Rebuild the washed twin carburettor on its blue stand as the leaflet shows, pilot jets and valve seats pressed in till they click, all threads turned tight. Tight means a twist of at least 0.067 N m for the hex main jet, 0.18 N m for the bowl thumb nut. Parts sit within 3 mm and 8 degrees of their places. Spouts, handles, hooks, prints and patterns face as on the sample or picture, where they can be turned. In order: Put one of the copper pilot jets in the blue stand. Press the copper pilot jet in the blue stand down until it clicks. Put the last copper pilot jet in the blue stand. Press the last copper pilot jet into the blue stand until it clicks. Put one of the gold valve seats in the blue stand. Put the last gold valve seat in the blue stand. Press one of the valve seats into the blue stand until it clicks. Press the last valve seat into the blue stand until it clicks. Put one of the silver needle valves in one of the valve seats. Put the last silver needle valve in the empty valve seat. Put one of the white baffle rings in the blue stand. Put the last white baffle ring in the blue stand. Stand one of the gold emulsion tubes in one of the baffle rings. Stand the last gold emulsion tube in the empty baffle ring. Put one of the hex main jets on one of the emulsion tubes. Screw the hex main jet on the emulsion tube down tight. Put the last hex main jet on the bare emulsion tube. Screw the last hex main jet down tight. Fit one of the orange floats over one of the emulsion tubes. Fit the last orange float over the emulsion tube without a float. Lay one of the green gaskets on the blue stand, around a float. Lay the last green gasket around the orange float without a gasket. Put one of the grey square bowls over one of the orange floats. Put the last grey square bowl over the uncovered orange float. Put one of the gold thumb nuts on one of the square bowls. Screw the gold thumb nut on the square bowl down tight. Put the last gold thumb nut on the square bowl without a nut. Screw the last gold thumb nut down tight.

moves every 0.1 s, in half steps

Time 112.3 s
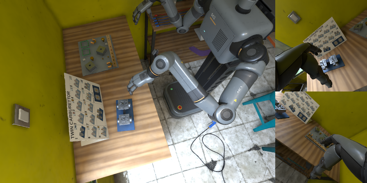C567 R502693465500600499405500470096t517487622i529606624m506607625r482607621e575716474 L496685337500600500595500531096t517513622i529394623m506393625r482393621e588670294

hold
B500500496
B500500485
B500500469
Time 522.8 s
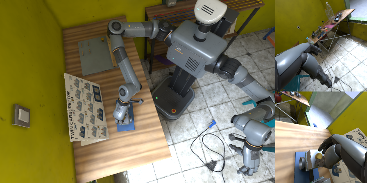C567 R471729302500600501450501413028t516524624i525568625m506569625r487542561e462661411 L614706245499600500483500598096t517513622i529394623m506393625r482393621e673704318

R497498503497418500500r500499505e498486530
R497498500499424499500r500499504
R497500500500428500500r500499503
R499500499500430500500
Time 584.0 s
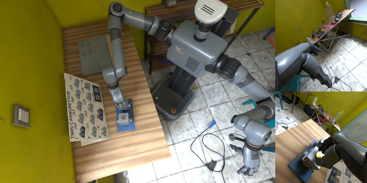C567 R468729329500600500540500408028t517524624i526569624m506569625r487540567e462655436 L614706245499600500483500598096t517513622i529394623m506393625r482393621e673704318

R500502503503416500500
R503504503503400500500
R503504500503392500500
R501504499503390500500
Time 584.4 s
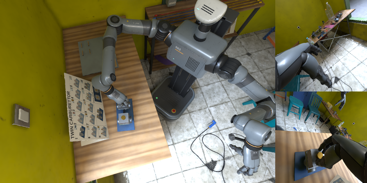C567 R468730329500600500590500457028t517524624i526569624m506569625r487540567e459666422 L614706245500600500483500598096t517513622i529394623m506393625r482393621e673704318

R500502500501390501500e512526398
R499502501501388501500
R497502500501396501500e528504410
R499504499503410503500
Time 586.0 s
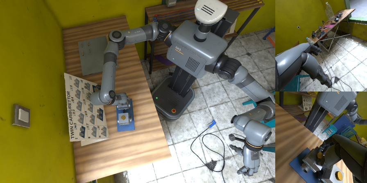C567 R468730329500600501597500525023t516525624i525564625m506566625r487540567e462670404 L615707245499600500483500598096t517513622i529394623m506393625r482393621e673704317

R501498501499608499500t502514498i500496499m500494499r500500498
R500498500497608500500t502519495i500494498m500490497r500500497
R499498499497610500500t502519494i499491497m500489496e496470597
R497496497496612498500t502518495r500500497
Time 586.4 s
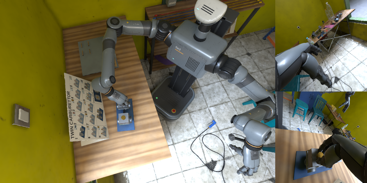C567 R468730329499600502585501447019t516529624i525564625m506565625r487540564e459664425 L614706245499600500483500598096t517513622i529394623m506393625r482393621e673704318

R496494498496602498500r500500497e512460577
R494494497496584498500r500500497e518448549
R496494496497572500500t501517495r500500497e522440526
R496492496497566500500
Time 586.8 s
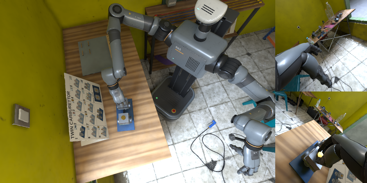C567 R469731329500600501533501406019t517529624i525564625m506565625r487540560e462654436 L615706245499600500483500598096t517513622i529394623m506393625r482393621e673704318

R494492497497564500500r500501497e514470515
R496494498499564499500
R497494497499562499500
R497494497499570501500t500517495r500501499
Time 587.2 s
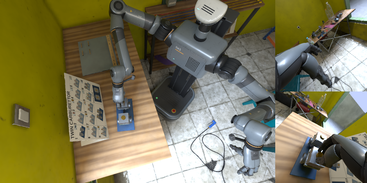C567 R469731329502600501486501401019t517529624i525564625m506565625r487541557e464651438 L615706245500600500483500598096t517513622i529394623m506393625r482393621e673704318

R496494498499582501500
R496494498499592501500e497498459
R496498498501600501500
R496500498503606503500
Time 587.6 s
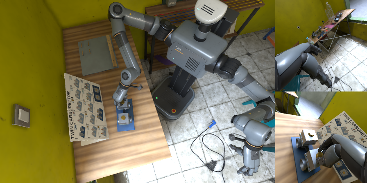C567 R468730328501600500427501431019t517528624i525564625m506565625r487542557e463651430 L615706245500600500483500598096t517513622i529394623m506393625r482393621e673704318

R496500501501608501500e513482400
R496500501501610501500
R494500503501610501500
R496500504500602500500e522506416
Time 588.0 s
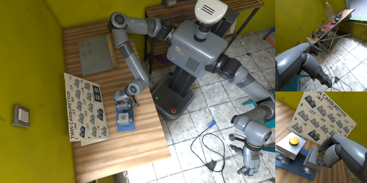C567 R468731328500600501400499506019t516527624i525563624m506564625r487542557e466649408 L615707245499600500483500598096t517513622i529394623m506393625r482393621e673704318

R497500506500592500500
R498498504503568500500
R500498506503534500500
R501498504500510500500
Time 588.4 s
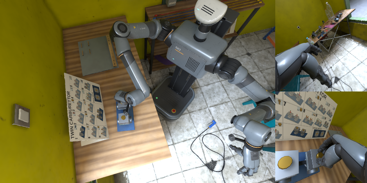C567 R467731328499600501416499554019t515527624i525562624m506564625r487542557e469651398 L614707245500600500483500598096t517513622i529394623m506393625r482393621e673704318

hold
hold
R501496504t502512497i500496499m500494498
R501494504t500502500i500499500m500499500
R501494504500496500500t500499500i500501500m500501500
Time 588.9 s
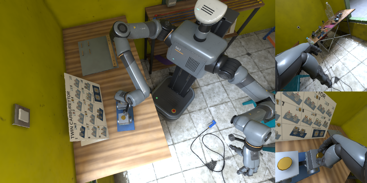C567 R467730328499600501416499555021t515527624i525563625m506565625r487542557e469651398 L614707245500600500483500598096t517513622i529394623m506393625r482393621e673704318

R503496503500490500500t500499500i500501500m500501500
R503498503500460500500t500499500i500502500m500502500
R501500501500428500500t500498500i500502500m500503500e486486552
R501500501501406499500t500497499i500503499m500504499
